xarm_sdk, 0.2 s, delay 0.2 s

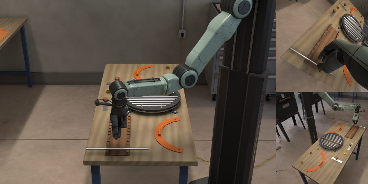R 588 -323 98, 28 22 -93, -75 -55 -36, 15, tips 20 39 149, 30 74 150, 8 74 150, -13 48 80. Base. Camera 1795 726 1140, -71 -54 -45, -60 80 0
arm.set_servo_cartesian([587.7, -322.6, 98.0, -159.1, 0.4, -53.5])
arm.set_gripper_position(113)
arm.move_thumb(19.7, 39.2, 148.7)
arm.move_index(30.2, 73.5, 150.1)
arm.move_middle(7.6, 73.7, 149.7)
arm.move_ring(-13.3, 48.4, 79.7)
base.move(0.0, 0.0, 0.0)

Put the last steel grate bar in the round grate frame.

arm.set_servo_cartesian([595.8, -317.3, 75.7, -158.3, 0.3, -53.4])
arm.set_gripper_position(115)
arm.move_thumb(19.9, 39.2, 148.4)
arm.move_index(30.3, 73.9, 149.7)
arm.move_middle(7.7, 73.7, 149.7)
arm.move_ring(-13.4, 48.7, 79.3)
base.move(0.2, 0.0, 0.0)
